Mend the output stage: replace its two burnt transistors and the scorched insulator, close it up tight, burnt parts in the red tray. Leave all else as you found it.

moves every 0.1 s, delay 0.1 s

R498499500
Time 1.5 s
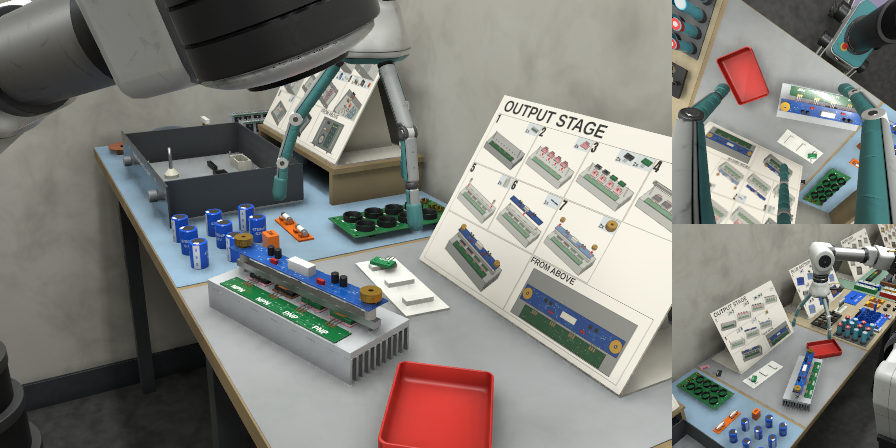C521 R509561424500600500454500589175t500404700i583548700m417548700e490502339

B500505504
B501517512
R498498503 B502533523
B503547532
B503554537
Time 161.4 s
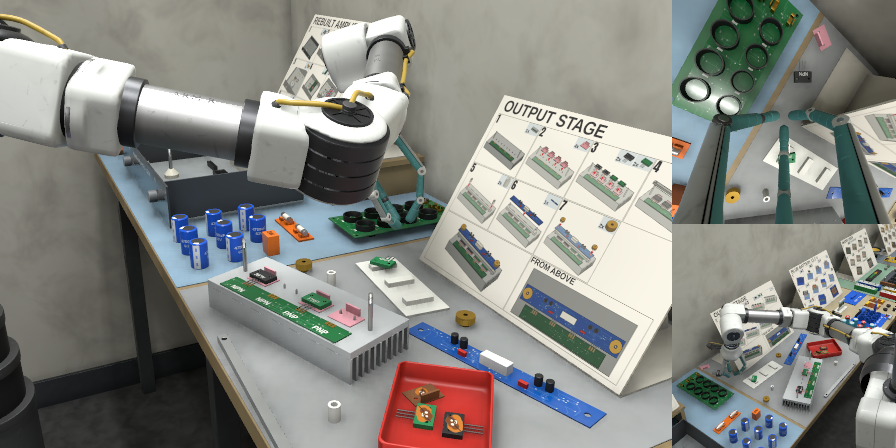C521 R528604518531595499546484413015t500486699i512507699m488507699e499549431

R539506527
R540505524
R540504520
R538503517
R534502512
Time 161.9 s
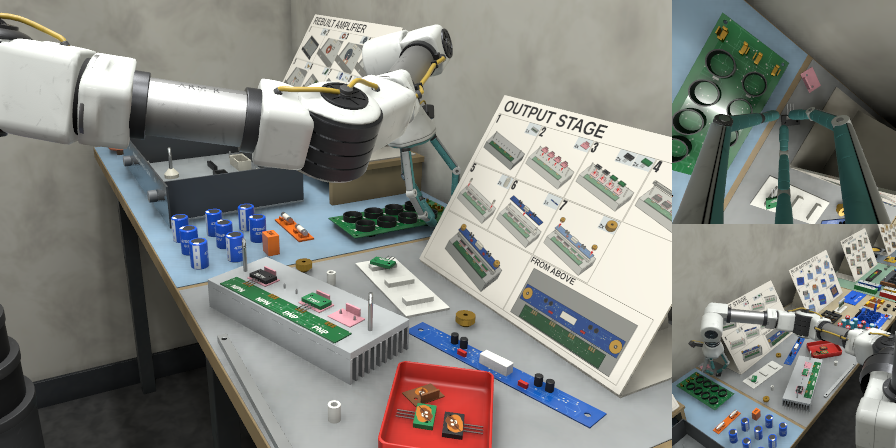C521 R548608531531595499546484413018t500485700i513508700m487508699e498546448

R528500509500500498500
R521499506
R515499504
R508499503
hold
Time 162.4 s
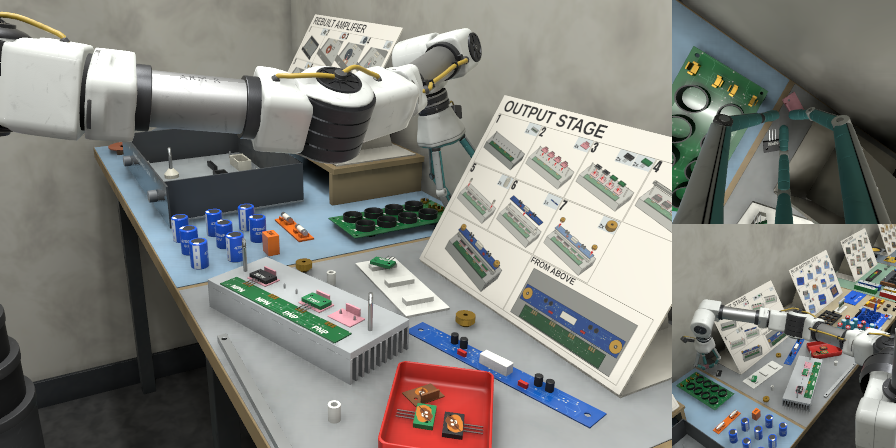C521 R559609535532595499546483413018t500485700i513508700m487508699e496544455

R500498501
hold
hold
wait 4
R502504499500500502500
R505508499501500504500
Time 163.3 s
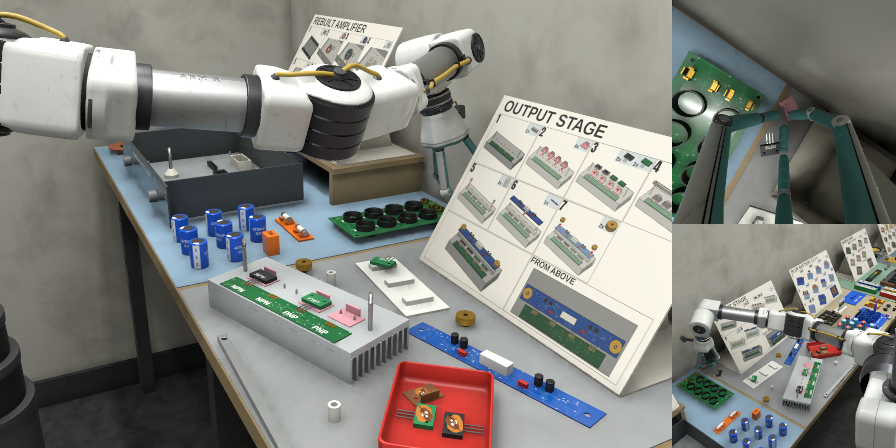C521 R560609535532595499546484413018t500485700i513508700m487508699e496544455

R506512499
R504511500
R502508499
R500504499
R499502499
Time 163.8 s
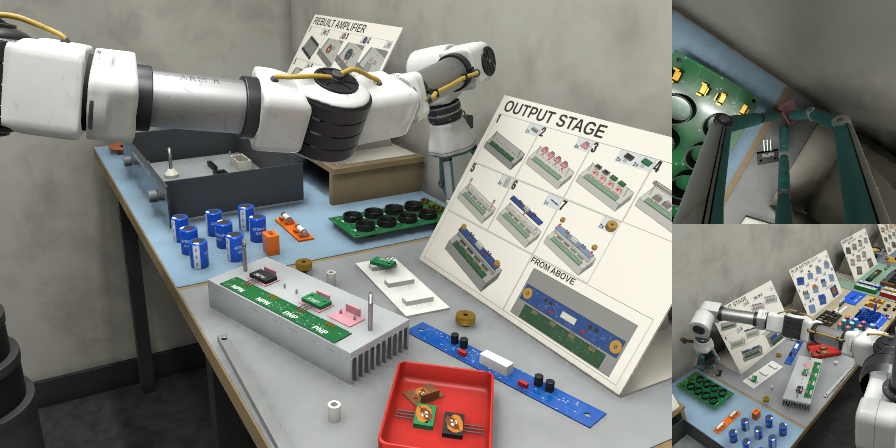C521 R562614535529596500547486413018t500485700i513508700m487508699e495545457

hold
R499499500
Rt500506500i495497500m504498500
hold
Rt500506500i495497500m504498500
Rt500501500i495497500m504498500
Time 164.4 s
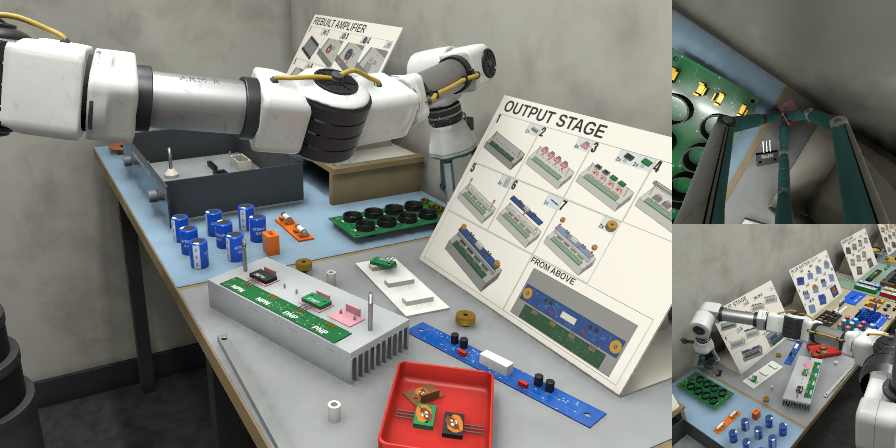C521 R562614535529596500547486413009t500490700i509505700m490506699e495545457

Ri495497499m504498500
Ri499500499m504497500
Rm505497499
Rm506498499
Rt500505498i493496498m503499499
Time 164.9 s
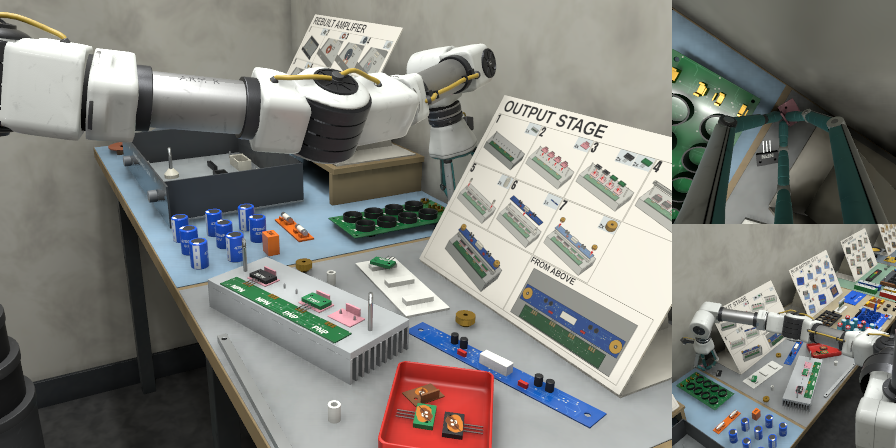C521 R562614535529596500547486413005t500489700i509505700m494502700e495545457

Rt500506498i491495497m503500499
Ri493496498m504498498
hold
R497496500
R496492500m504499498
